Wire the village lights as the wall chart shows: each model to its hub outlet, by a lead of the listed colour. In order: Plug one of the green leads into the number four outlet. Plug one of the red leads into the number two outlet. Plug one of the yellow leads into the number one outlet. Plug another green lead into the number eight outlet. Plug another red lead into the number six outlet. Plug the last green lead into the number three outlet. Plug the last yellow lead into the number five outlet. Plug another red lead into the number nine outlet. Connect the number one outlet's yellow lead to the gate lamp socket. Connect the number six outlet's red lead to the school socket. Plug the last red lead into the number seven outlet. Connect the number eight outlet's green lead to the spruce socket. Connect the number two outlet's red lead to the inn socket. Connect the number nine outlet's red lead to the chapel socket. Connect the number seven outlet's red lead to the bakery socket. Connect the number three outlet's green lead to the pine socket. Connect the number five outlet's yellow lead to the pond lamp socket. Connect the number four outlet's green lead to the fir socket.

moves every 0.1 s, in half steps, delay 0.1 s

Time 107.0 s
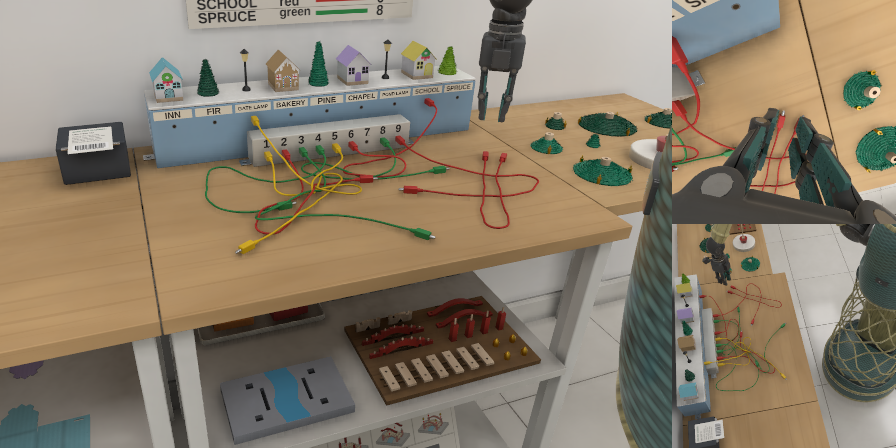C530 R581594544500600500597500475026e622436490

hold
hold
R498498496
hold
R498498499
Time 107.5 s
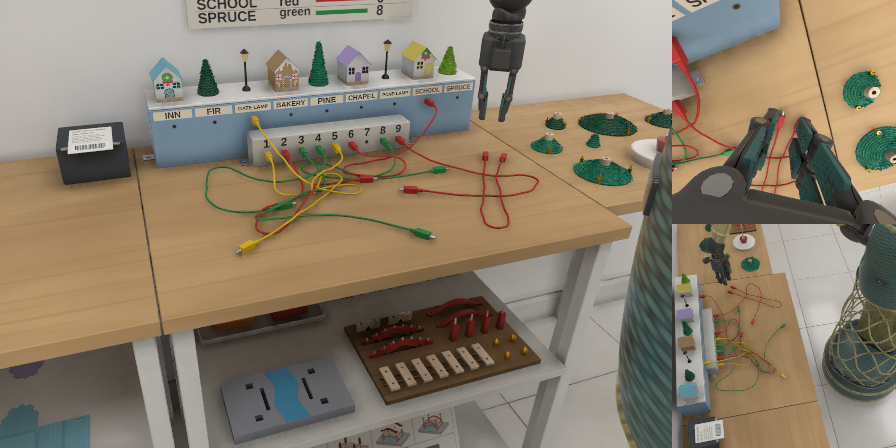C530 R581593544500600500597500476026e622436490

hold
hold
hold
R496516488500498500500
R495534477
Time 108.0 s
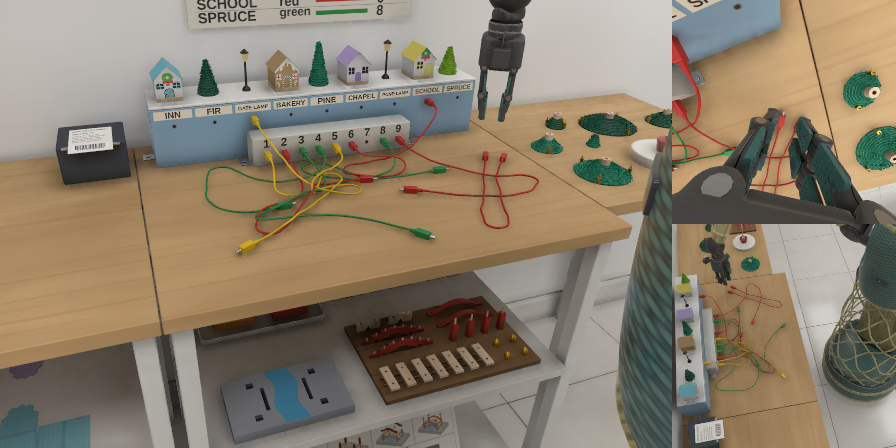C530 R581594543500600500597500476026e622436490

R493552468501496498500
R491558464e466526520
R493560468502496501500e472532522
R496554478
R495544487500498500500
